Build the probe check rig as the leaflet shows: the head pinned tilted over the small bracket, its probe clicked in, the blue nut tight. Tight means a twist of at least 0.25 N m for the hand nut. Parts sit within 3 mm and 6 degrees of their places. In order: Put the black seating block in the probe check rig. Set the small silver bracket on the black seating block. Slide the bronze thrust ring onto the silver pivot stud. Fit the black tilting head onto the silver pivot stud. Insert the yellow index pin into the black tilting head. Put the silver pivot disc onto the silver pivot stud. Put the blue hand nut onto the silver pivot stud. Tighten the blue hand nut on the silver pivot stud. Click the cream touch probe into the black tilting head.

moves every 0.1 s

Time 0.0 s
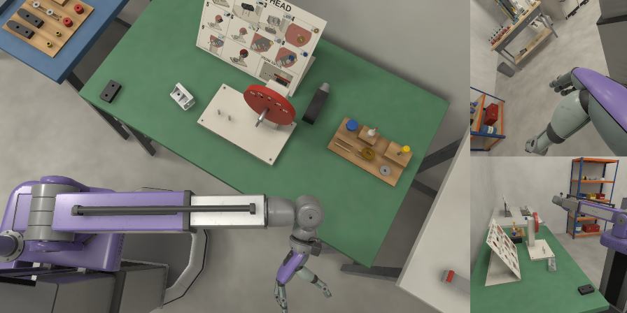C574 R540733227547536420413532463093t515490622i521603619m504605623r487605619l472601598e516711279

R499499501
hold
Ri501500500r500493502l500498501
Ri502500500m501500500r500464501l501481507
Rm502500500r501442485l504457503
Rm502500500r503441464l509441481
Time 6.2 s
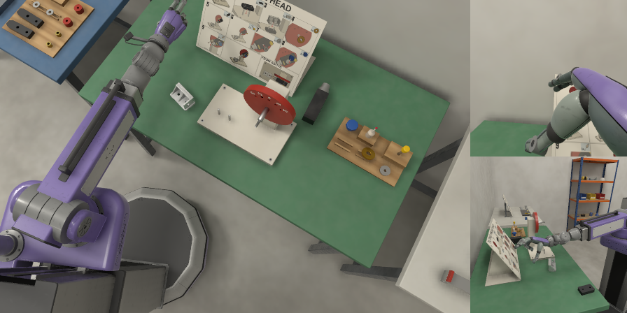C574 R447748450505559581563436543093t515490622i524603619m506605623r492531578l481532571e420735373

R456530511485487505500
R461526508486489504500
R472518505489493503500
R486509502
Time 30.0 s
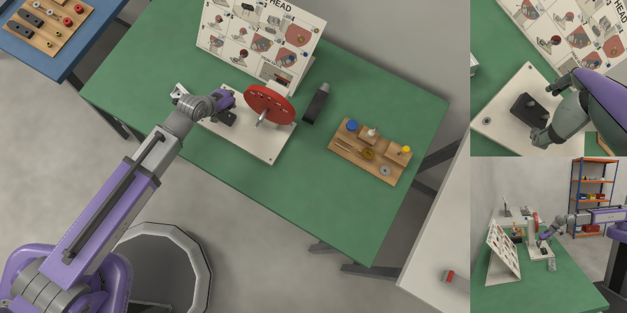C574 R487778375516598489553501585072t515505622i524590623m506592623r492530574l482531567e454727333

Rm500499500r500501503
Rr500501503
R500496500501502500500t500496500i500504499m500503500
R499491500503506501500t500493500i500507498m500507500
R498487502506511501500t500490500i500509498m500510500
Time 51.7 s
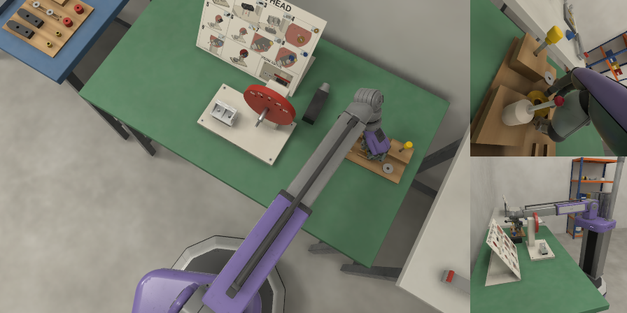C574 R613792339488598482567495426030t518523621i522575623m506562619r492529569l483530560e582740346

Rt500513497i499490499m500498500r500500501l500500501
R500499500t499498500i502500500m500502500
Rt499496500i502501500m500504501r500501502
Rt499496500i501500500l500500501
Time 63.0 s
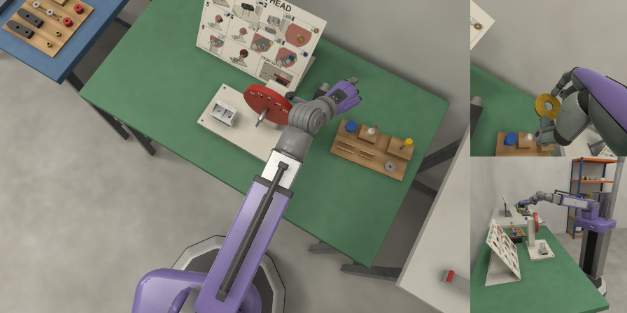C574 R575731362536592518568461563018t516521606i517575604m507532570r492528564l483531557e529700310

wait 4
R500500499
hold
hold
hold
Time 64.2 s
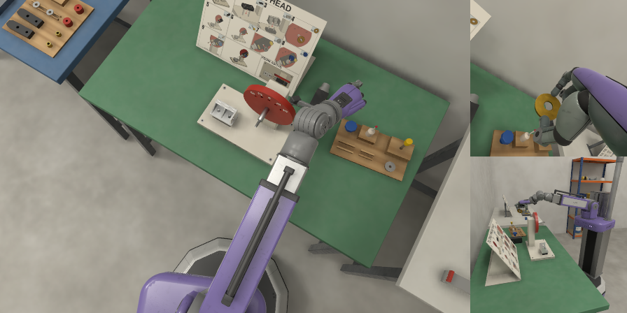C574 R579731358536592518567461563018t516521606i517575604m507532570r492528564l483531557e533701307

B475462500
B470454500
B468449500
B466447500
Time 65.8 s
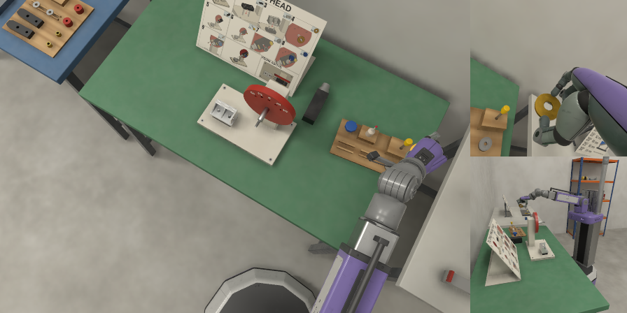C574 R624731321536592518567461563018t516521606i517575604m507532570r492528564l483531557e579701270

R491499503499496498500
R482499508498492497500
R471500512496487494500
R463500516495483493500
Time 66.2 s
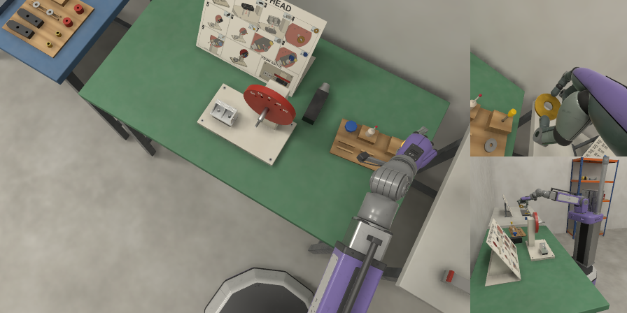C574 R616731325538590519557461572018t516521606i517575604m507532570r492528564l483531557e575701270

R457499516495480492500
R456499515495480491500
R455499513495480491500
R454499513495480491500
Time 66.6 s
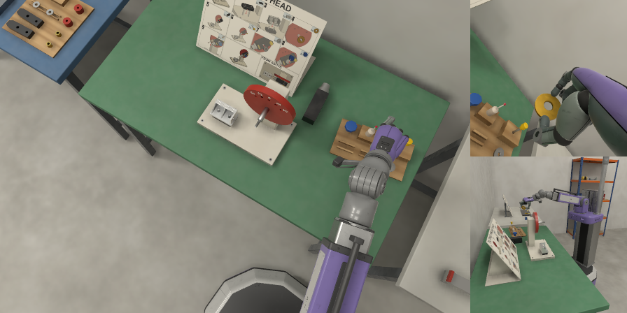C574 R599731331543587523532461587018t516521606i517575604m507532570r492528564l483531557e565702271

R454498511495480491500
R454498509495481490500
R454499507494481490500
R455500506494481489500
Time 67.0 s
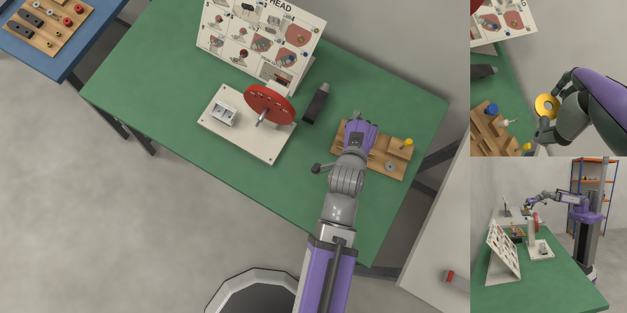C574 R582731336549583528504466594018t516521606i517575604m507532570r492528564l483531557e555702271

R456500504494481489500
R457500503494482489500
R457500502493482489500
R458501501493482489500
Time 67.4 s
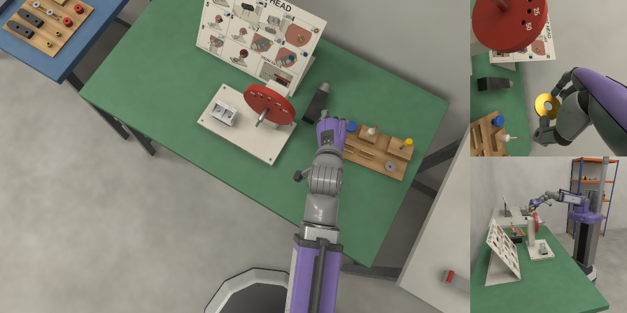C574 R566731337554577533477476594018t516521606i517575604m507532570r492528564l483531557e546702270

R460501499493482489500
R461502498493483489500
R463502497493483488500
R464503497493483487500
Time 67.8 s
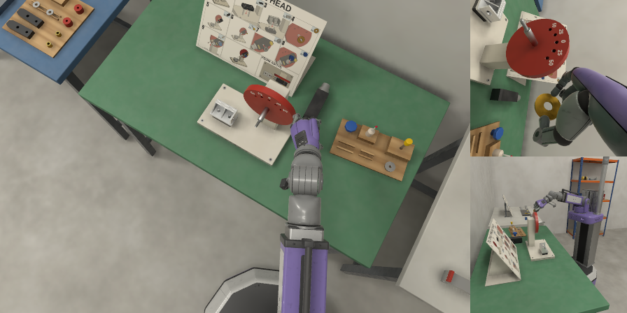C574 R551732337558572538453491588018t516521606i517575604m507532570r492528564l483531557e537701270

R466503496493484487500
R467504496493484487500
R468504495493484487500
R470505495493485486500
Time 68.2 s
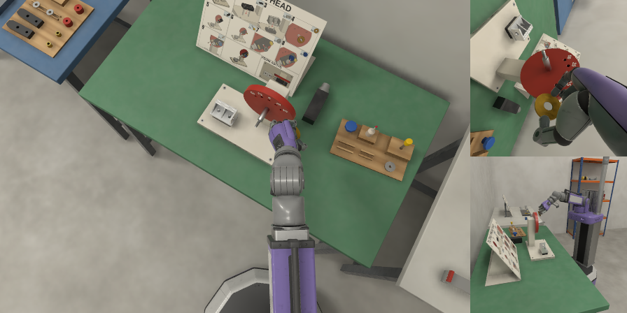C574 R538734336562565545436508576018t516521606i517575604m507532570r492528564l483531557e529701270

R472506495493485486500
R474506496493485485500
R476506496493486485500
R477507496494486484500
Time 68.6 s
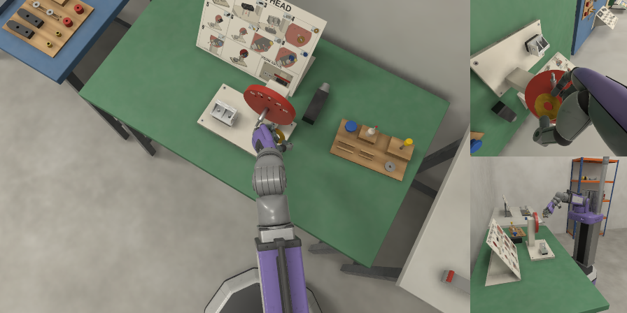C574 R528736336565556551427529562018t516521606i517575604m507532570r492528564l483531557e521702270

R478507497494487484500
R480507497494487484500
R482507498495488483500
R483508499496488483500
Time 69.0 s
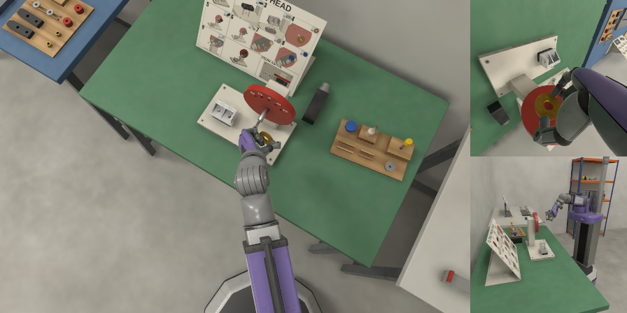C574 R520739335567545559427550546018t516521606i517575604m507532570r492528564l483531557e513703271

R485508500496488482500
R486507501496488482500
R487507503497489481500
R489507505498490481500
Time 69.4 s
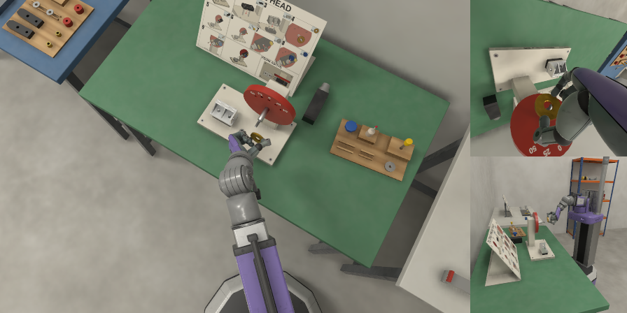C574 R515741337567531567435569533017t516521606i517575604m507532570r492528564l483531557e505707272

R490507507499490481500t501506498i501494499
R491506509499491481500t501505498i501495499r500501499
R494505511500492484500t500502499i500497500m500500502l501500502
R498503511501495488500m500501504r499501501l501500504
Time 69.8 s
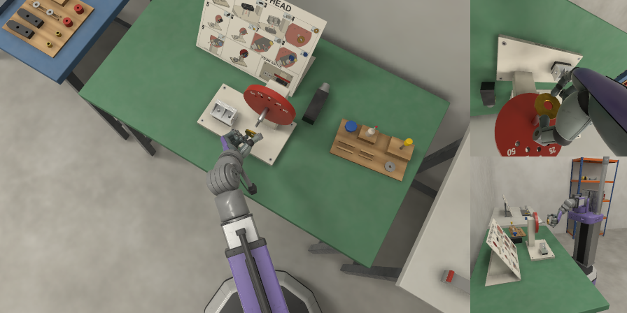C574 R511743340565518573448582526017t517521605i517575605m507532571r492529564l483531557e499712275

R501502507501497494500t500502499i500495499m500501504r499501502
Ri500496499m500501503r499500502l500500504
Rm500500502r500500501
R501499499500500500500m500500502l501500503
Rt499502500
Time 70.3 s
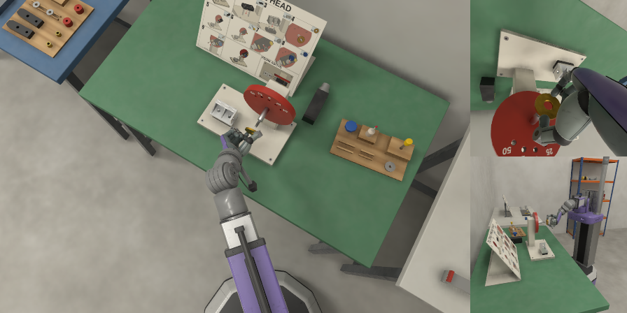C574 R511744342564514575453584525018t517521605i517575605m507533576r492529569l483531561e498713276

hold
hold
Rm500500501r499500500l500501502
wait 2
Rm500501501
hold
R502498499
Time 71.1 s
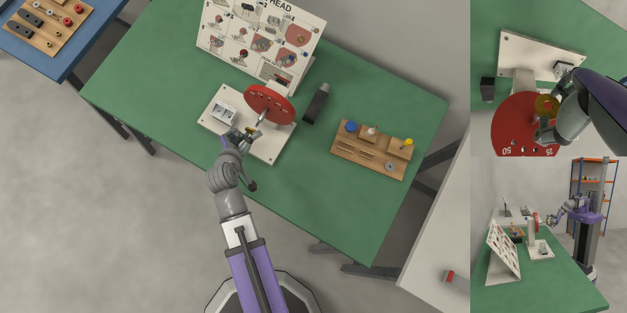C574 R511744342564514575453584525018t517521606i517575605m507534578r491530570l482531562e498713276

hold
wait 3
R502499501499501500500
R503499504498503501500
R504499505498504501500
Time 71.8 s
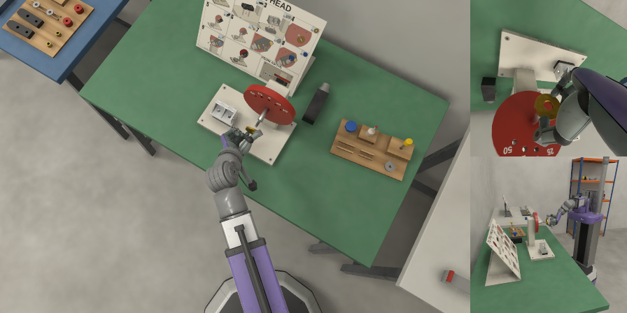C574 R512744343566515574453585525018t517521606i517575605m507534578r491530570l482531562e498713277

R504499506498505502500
R504499505498505502500
R504498505r500500499
R505499505t500503499i501496498m500499499r500500498
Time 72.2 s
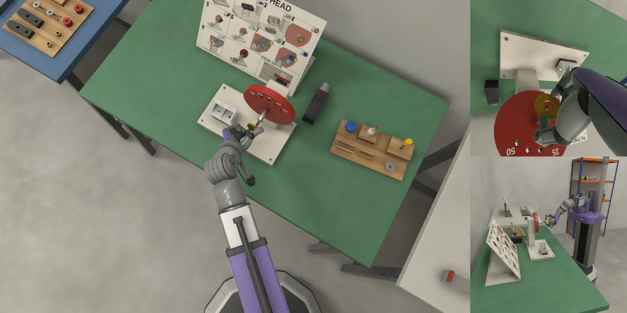C574 R513744345569518570452584525018t516521606i517575605m507534578r491530570l482531562e497711282

R505499505t500504499i501495498m500499498r500500497l501500499
R505499505i501494498m500499497r500500496l501500498
R505499505t500505499m500499496r500499496l501500497
R505499505m500499496r500500496
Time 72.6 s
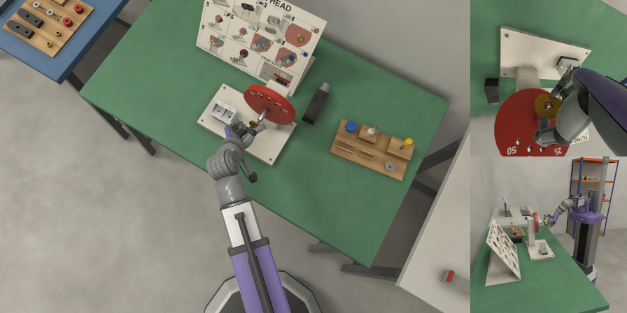C574 R515744347569518570452584525018t517521606i517575605m507533575r492529568l483531560e498711284

R504499505m500500496r500500496l501500498
R504499504r500500496
R504499504
R504499504
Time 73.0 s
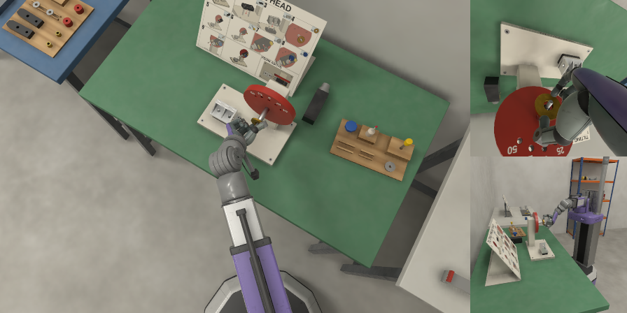C574 R516744349569518570452584525018t517521606i517575605m507533571r492529564l483531557e499711286

R504499505
R505499505
R505499505
R505499505
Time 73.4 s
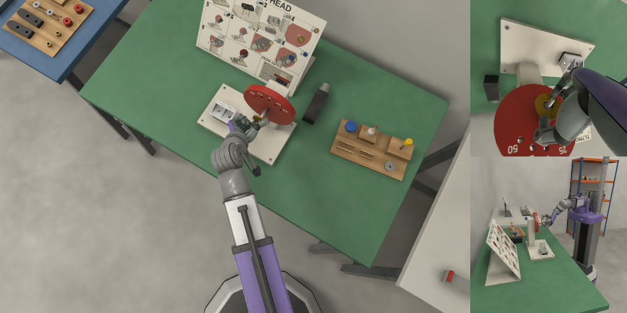C574 R517744351569518570452584525018t517521606i517575605m507533571r492529564l483531557e500711288

R504498505
R504498505
R504498504
R504499504500500500500
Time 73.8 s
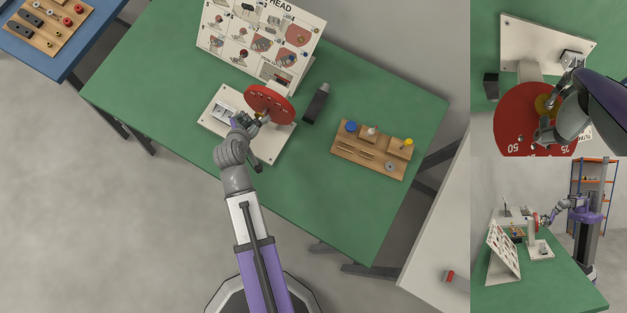C574 R518744354569518570452584525018t517521606i517575605m507533571r492529564l483531557e501711290

R504499504
R505499505
R505499505
R505499505
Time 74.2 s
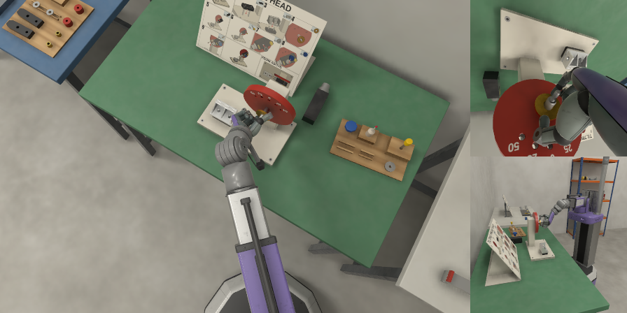C574 R520744356569518570452584525018t517521606i517575605m507533571r492529564l483531557e502711292

R504499505
R504499504
R505498504
R505498504
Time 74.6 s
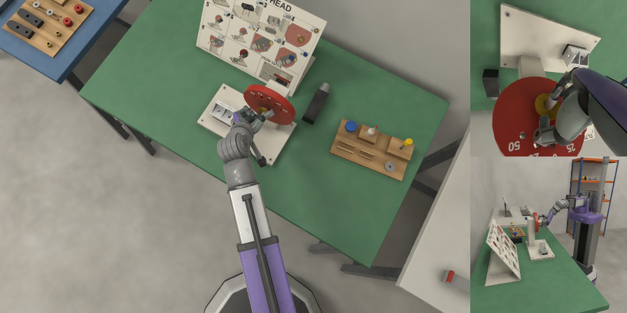C574 R521744358569518570453584525018t517521606i517575605m507533571r492529564l483531557e503711294

R504499505
R504499505
R504499505
R504498504
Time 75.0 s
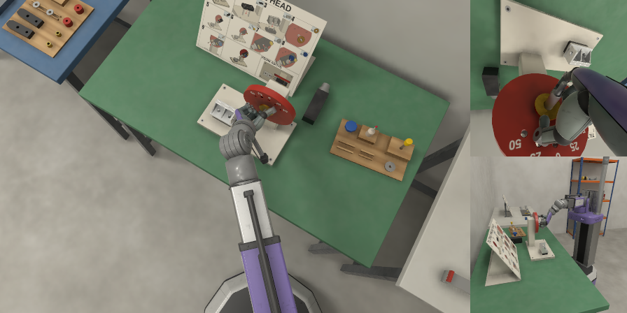C574 R522744360569518570453584525018t517521606i517575605m507533571r492529564l483531557e504711296

R504499503
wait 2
R501499500t500503499i501495498m500500499r500500499
R501500500t500501500i500499500m500500499
Rt500499500i500501500m500500501r499500500l499500500
R501500500m500500501r499500500l499500500
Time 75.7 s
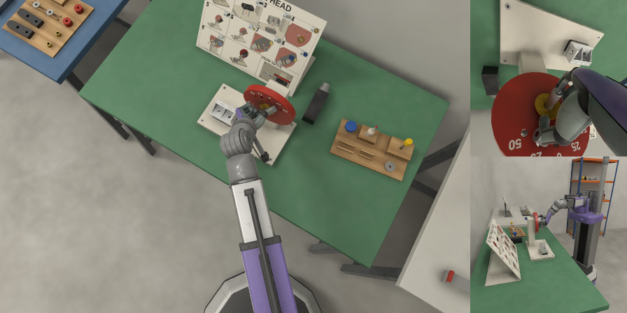C574 R523744361569518570453584525018t517520605i517575605m507533571r492529564l482531557e505711297

R500500500t500499501i500502500r500500499l501500500
R500500498t500499501r501500500l501500500
R497500492t499498501i499503500
R492500485t499497501
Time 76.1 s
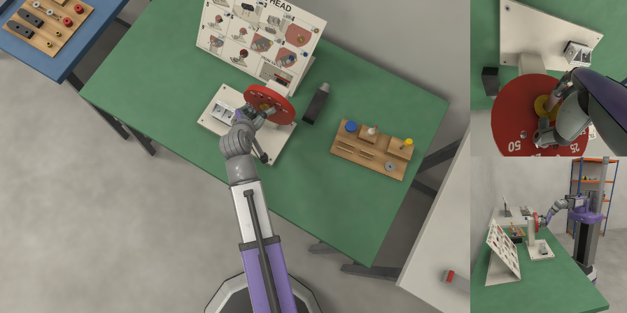C574 R522744360569518570453584525021t516519606i516578605m507533571r493529565l482531557e504712296

R487499476t500498500m500501505r499500503l500500502
R483499469m500502510l500500508
R480498462m499502511r499501509l500500506
R479499461m499502508l500501508
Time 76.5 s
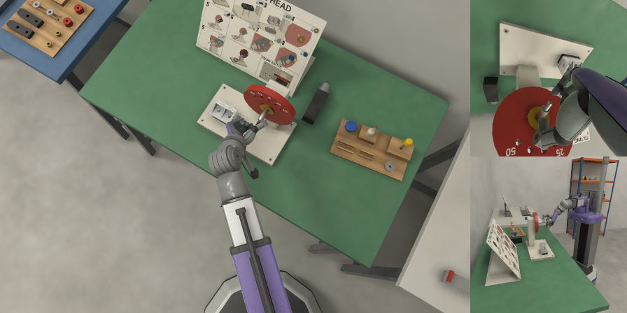C574 R514744348569518570452584525024t517517606i516578605m506535582r492529572l482531563e499712286

R486499472m500502506r500501503
R495499487r500501503l500502504
Rm500501502r500501503l500501502
Rr500501503l500501502
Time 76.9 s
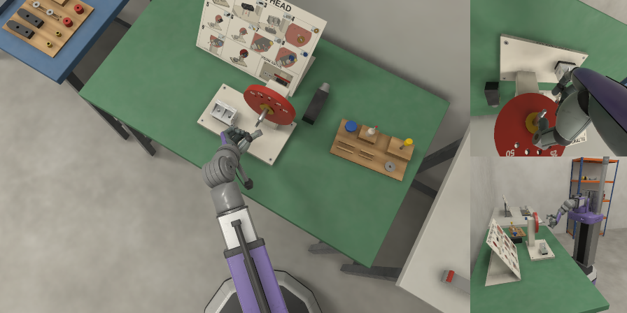C574 R512744343569518570453584525025t517517606i516578605m506536586r492531576l482532568e496712279

Rl500500502
Rt500500501i500501502m500500501
Rt500496506i501507509m499505509
Rt502487512i502516514m498522528
Rt500479513i505521511m499552535l500500501
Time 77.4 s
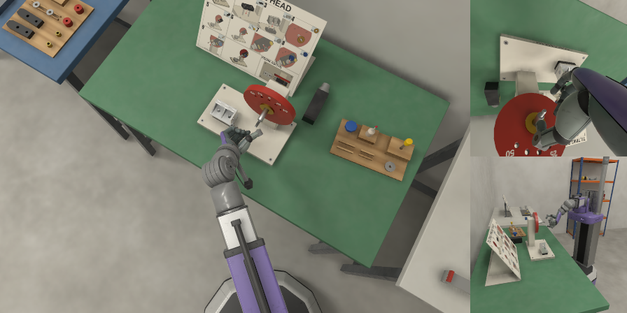C574 R511744343569518570453584525032t517515611i517584612m506539593r492531578l482532569e496712280

Rt497479509i506513505m501559524
Rt499487503i505505501
Rt501493500i503504499m501521499
Rt500497500
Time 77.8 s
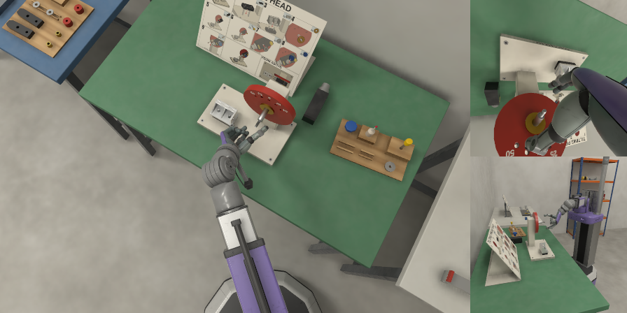C574 R511744343569518570453584525093t516491622i523601620m506602623r492531578l482532570e496712280

hold
R499493500500500502500t498505500i500497501m500496500
R497482502500499506500t499509500i500493502m500492500
R497467508500499511500t500511500i500490503m500489500
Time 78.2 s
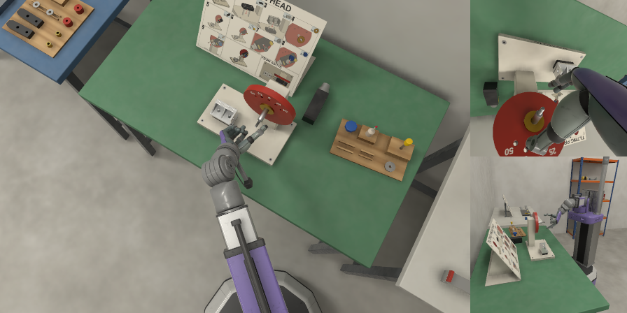C574 R511742343569520570450583525090t515495622i524600620m506600623r492531578l482532570e496709280

R500453516500498516500t500507500i500491502m500494500
R504446524500498519500t500504500i500498500m500495500
R509444529501498521500t500503500i500498500
R516449532501498521500i500497501
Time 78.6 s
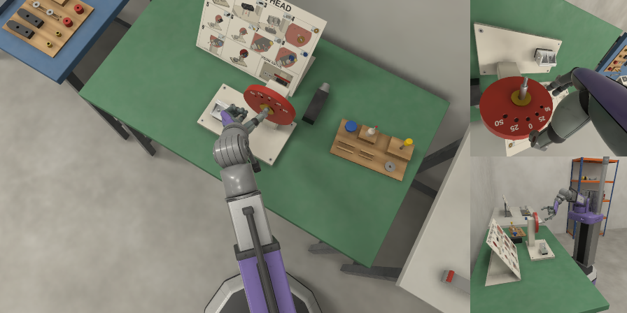C574 R511726350562533571434572524076t515502622i524593622m506593623r492531578l482532570e504691288

R523455535501499521500i500498501
R532467537501500520500i500499501
R539479538500502520500
R545494538499504519500
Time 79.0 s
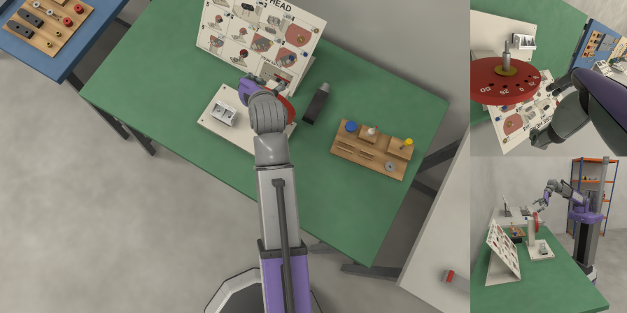C574 R521711365549550571416548524072t515504622i524591623m506592623r492531578l482532570e521678301

R548508535497505518500
R548521530497506516500
R547529525496506515500
R545535521496506514500
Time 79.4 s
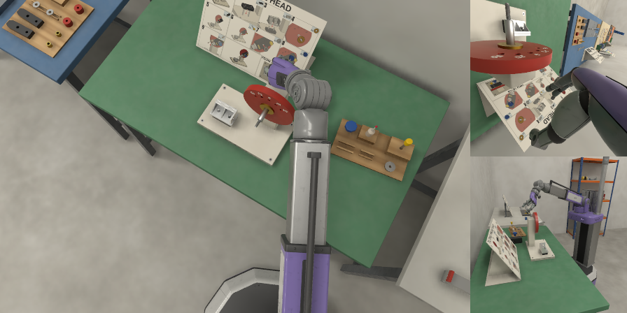C574 R539718377541563566409529529072t515504622i524591623m506592623r492531578l482532570e541682314

R543539518495506513500
R541543514496505512500
R539544511496505512500
R537547507496505513500
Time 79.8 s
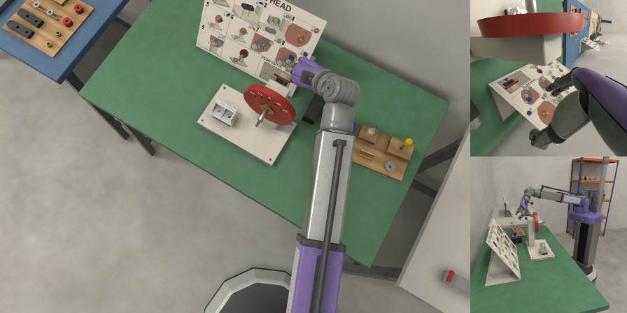C574 R552732383535572560407517534072t515504622i524591623m506592623r492531578l482532570e559695322

R535548505497505514500
R532551503498504514500
R529553502499503514500
R523555500501501513500
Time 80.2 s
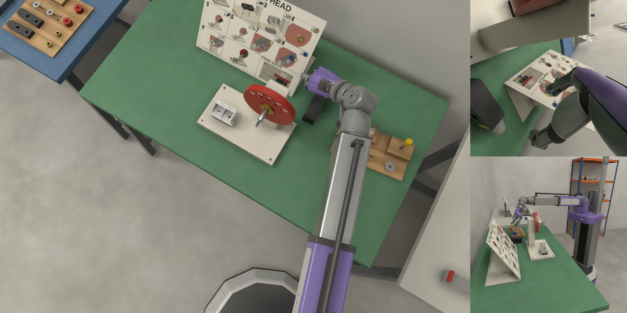C574 R565751385525580555408502539072t515504622i524591623m506592623r492531578l482532570e574713325

R517558498503500512500
R509553496503500508500
R503542496502500504500
R500526496
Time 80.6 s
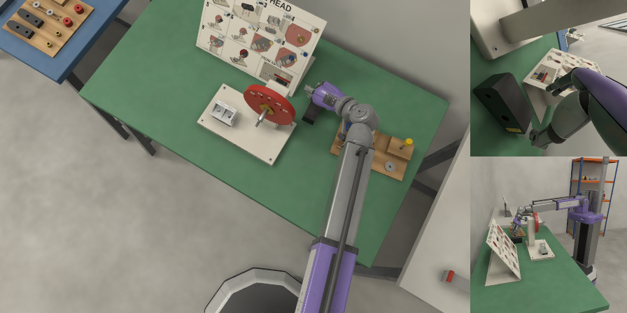C574 R570773384514581558409488539072t515504622i524591623m506592623r492531578l482532570e582733323

R500512497
hold
hold
R500499499
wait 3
R499499499
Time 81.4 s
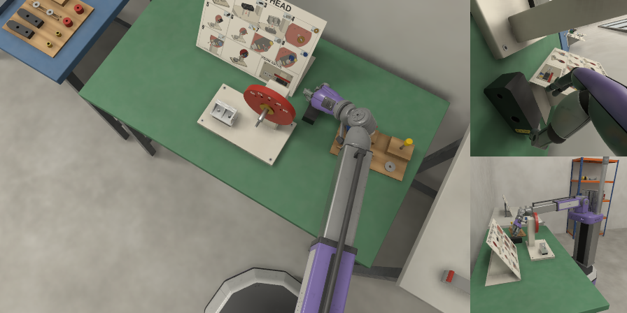C574 R570778384514580558409487539072t515504622i524591623m506592623r492531578l482532570e582736323

hold
hold
hold
R501505498500501501500t500501500i500498500m500498500
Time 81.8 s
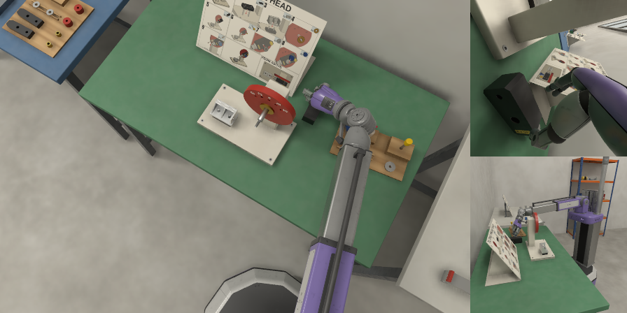C574 R570778384514580558409487539072t515504622i524591623m506592623r492531578l482532570e582736323

R501513496t500505500i500495500m500495500
R500518496i500494500m500495500
R499518496m500495500
R499515497t500502500
